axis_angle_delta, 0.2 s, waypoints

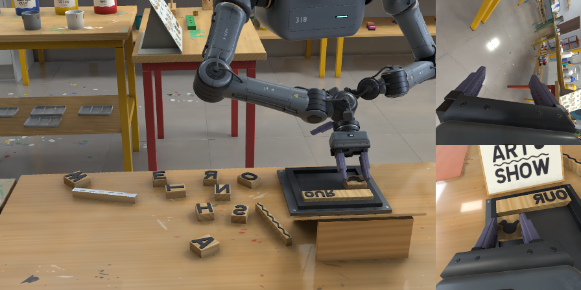R 542 -101 47, 77 -17 -61, -22 -98 0, 49. L 115 -42 42, -32 -81 -49, -70 -15 70, 94. Base. Camera 1776 -816 760, -88 25 -41, 28 96 -1

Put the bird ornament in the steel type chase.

right position: 0.0 0.0 -0.6; rotation: 0.25 0.38 0.89 0.5; gripper: 5.5
left position: 0.0 0.0 -0.1; rotation: 0.17 -0.99 0.01 0.5
base: 0.0 0.0 0.0
